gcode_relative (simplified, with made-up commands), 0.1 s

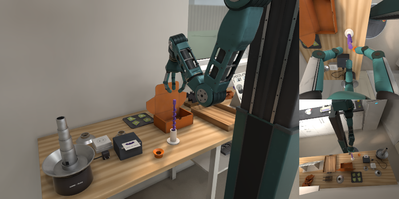R 98 -360 1090, 0 0 -100, 38 92 0, 38, tips 0 -27 152, 24 14 153, -23 13 152. Base. Camera 565 438 1387, -36 -86 -36, -92 39 -3

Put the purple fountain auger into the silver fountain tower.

G91 G1 X-1.0 Y0.1 Z-0.3
